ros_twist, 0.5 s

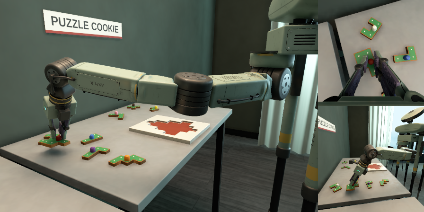R 922 203 71, 40 -29 -87, -58 -81 0, 17. Base. Camera 421 811 336, 22 -95 -24, -97 -23 0

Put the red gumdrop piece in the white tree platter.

twist: {linear: {x: -0.180, y: -0.134, z: 0.060}, angular: {x: 0.01, y: -0.01, z: 0.79}}
gripper: {position: 0.013}
cmd_vel: {linear: {x: 0.000, y: 0.000}, angular: {z: 0.000}}
